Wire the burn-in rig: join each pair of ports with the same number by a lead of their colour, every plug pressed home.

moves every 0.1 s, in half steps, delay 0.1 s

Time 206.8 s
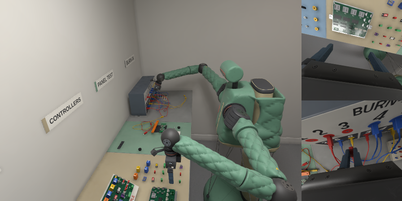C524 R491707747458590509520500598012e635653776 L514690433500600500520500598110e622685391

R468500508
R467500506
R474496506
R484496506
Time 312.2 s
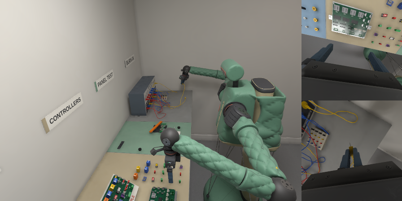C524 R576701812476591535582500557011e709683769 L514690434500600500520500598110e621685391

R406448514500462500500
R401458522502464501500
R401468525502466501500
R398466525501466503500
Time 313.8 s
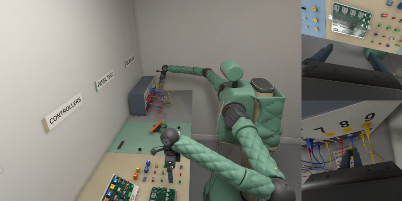C524 R508706829458591509521500598011e649668780 L514690434500600500520500598110e621685391

R494506498
hold
R503496499
hold
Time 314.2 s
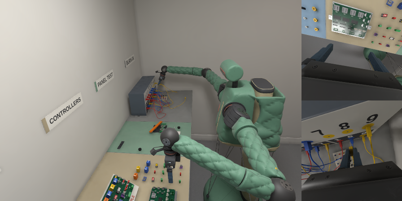C524 R507707830458590509521500598011e648668780 L514690434500600500520500598110e621685391

hold
R493496500
R483496503
R475496505
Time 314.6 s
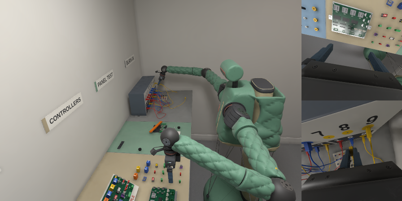C524 R505707830458590509521500598011e646668780 L514690434500600500520500598110e621685391

R472496505
R477494502e465488495
R486494503
R492494502
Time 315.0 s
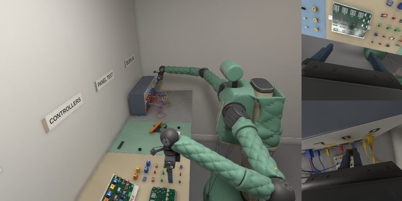C524 R500707831458591509521500598011e641666779 L513690434500600500520500598110e621685391

R494496501
R493496500
R492496502
hold
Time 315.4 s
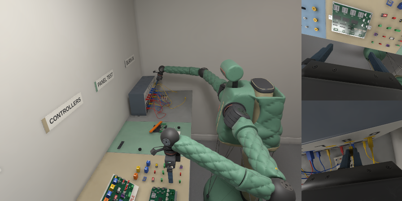C524 R500707831460591509521500598011e638666779 L514690434500600500520500598110e621685391

R492498502
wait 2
R500498500
R506498499
R507498497
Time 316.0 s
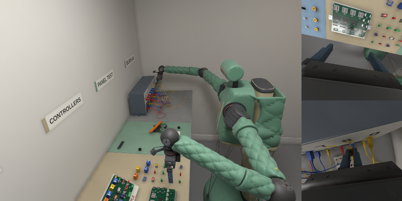C524 R499707831459591509521500598011e639666779 L514690434500600500520500598110e621685391

hold
R502494497
R497494498
R493496500
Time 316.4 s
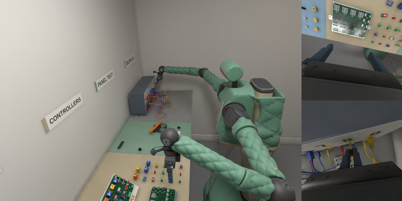C524 R499707831458590509521500598011e639666779 L514690434500600500520500598110e621685391

R492496502
hold
R497494501501500503500
hold
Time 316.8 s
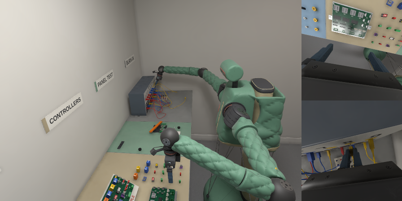C524 R498708831459591509520500598011e638666779 L513690434500600500520500598110e621685391

hold
R494496501
R486498503501500503500
R482500502503500509500
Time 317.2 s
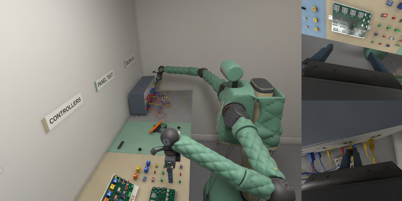C524 R497708831458590508520500598011e637666779 L514690434500600500520500598110e621685391

R481500504504500515500
R486500503501500503500
R488498504500502490500
R486500503501502496500
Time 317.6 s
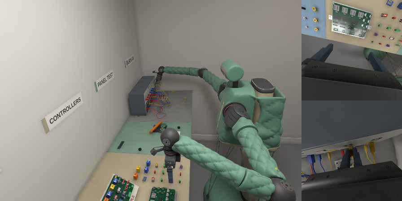C524 R496708832457590508520500598011e634666778 L514690434500600500520500598110e621685391

R483502503503500509500
R487502505502500511500
hold
R495500504501502503500
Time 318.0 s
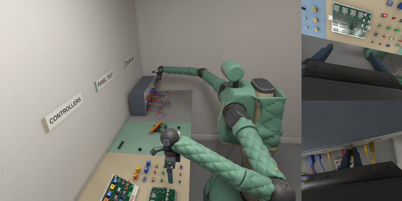C524 R496708832457590508520500598011e635667778 L514690434500600500520500598110e621685391

R503498499502502501500
R503496499501500498500
hold
hold
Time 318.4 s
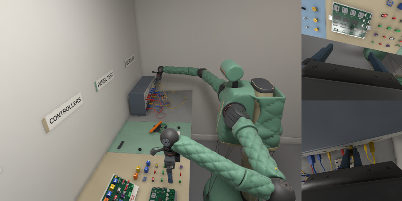C524 R496708832459591508520500598011e635667778 L513690434500600500520500598110e621685391

hold
R501498498501500503513
hold
hold
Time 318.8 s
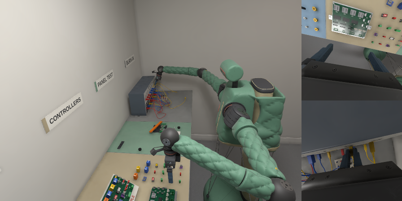C524 R496708832458590509520500598011e636667778 L514690434500600500520500598110e621685391

hold
hold
hold
hold
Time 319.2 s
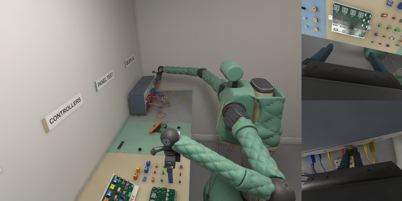C524 R496708832457590509520500598024e636667778 L514690434500600500520500598110e621685391

hold
R504492498
R508482498
R517468497500502500500
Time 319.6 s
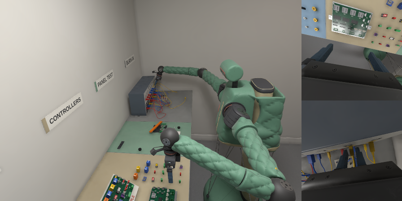C524 R497707832458590509520500598024e637667779 L514690434500600500520500598110e621685391

R533454491500506500500
R552448487500512500500
R571458485500524500500e559496506
R579474483500532500500e570500504
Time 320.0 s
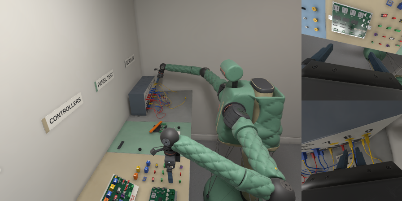C524 R507698830459590513530500595024e647666780 L514690434500600500520500598110e621685391

R583488481500536500500
R583494481498538499500
R580496482498538499500
R578500481498538499500
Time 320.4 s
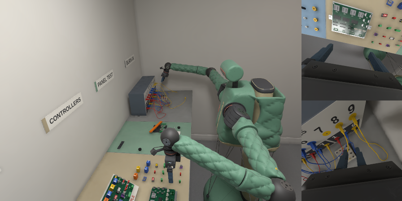C524 R524696826464590524555500584024e664669780 L514690434500600500520500598110e621685391

R579506479500538500500
R576510477500536500500
R574520476498536499500
R573528474498538499500
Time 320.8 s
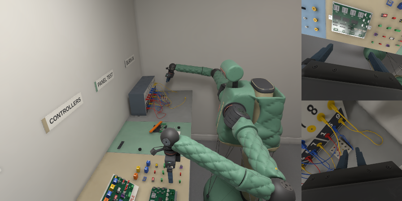C524 R540699821472590532576500565024e677673778 L514690434500600500520500598110e621685391

R570534472500538500500
R571536470500538500500
R571536470498538499500
R570536472498538499500
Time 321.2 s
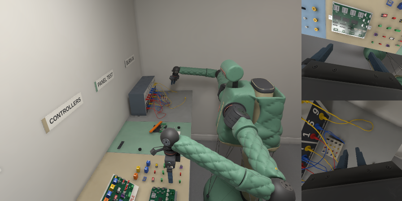C524 R555707815482590539591500542024e688676776 L514690434500600500520500598110e621685391

R571538470500538500500
R568536471500536500500e537514489
R568536471498536499500e534514489
R569536469498538499500e534512489
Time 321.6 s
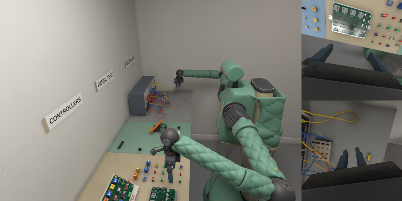C524 R569716809493590542599500516024e697679773 L514690434500600500520500598110e621685391

R572540469500538500500e535508487
R569540469500538500500e538510487
R564546473498534499500e532508488
R555556476498528499500e524506490
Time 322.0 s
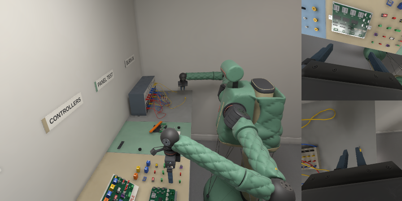C524 R583725803505590543599500488024e706681770 L514690434500600500520500598110e621685391

R534560485498518499500e513502495
R517552492500510500500e501502498
R507540497e499498502
R501522498e496496502
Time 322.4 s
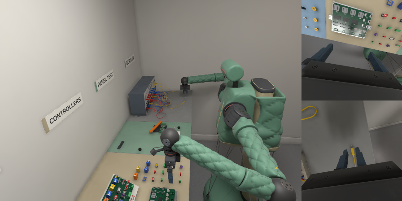C524 R588736801509590542598500479024e708681769 L514690434500600500520500598110e621685391

R501510498
hold
hold
hold
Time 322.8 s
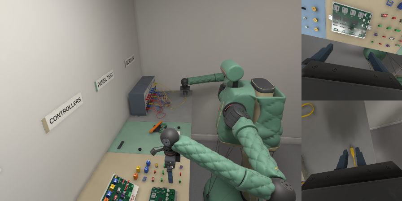C524 R588738801509590542598500479024e708682769 L514690434500600500520500598110e621685391

R501510498500502500500
R499522497500506500500
R498530496500506500500
R498530496500504500500
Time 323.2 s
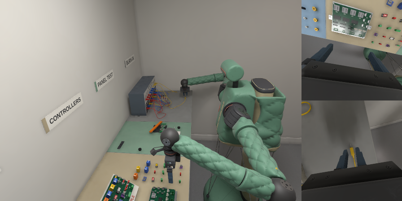C524 R587742800510590541597500476024e707681770 L514690434500600500520500598110e621685391

R499530497
R501524498500502500500
R503518499
R502512501
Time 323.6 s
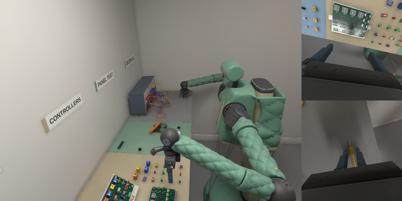C524 R587748800511590541597499475024e705680771 L514690434500600500520500598110e621685391

R502506501
R501502498
hold
hold
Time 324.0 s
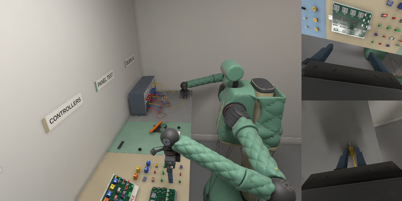C524 R587749800511590541597499475024e705680771 L514690434500600500520500598110e621685391

R503498499499500502476
hold
hold
hold
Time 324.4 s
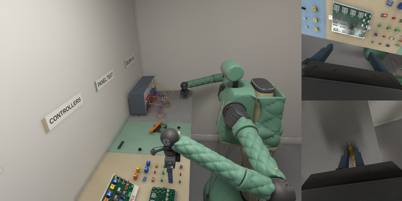C524 R587749800511591541597500475011e706680770 L514690434500600500520500598110e621685391

hold
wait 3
R502482501
R502462501e500504500
R501438506500498500500e501510498
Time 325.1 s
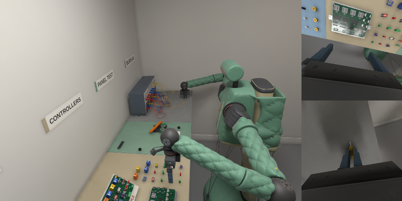C524 R587747800511591541597500475011e706680770 L514690434500600500520500598110e621685391

R499418512501494498500
R497410529502488501500
R497416551500480500500
R495422572500472500500
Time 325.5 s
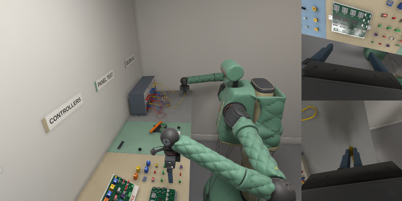C524 R586731804508591542598500481011e708681770 L514690434500600500520500598110e621685391

R493430582500466500500e497506501
R492436586502464501500
R492434591502462501500
R493436589503462499500
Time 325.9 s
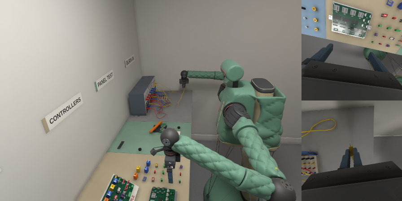C524 R585717822497591542600500506011e707682770 L514690434500600500520500598110e621685391

R492436586503462499500
R486438578502464501500e471496511
R477438566500462500500e461496515
R459446540500462500500
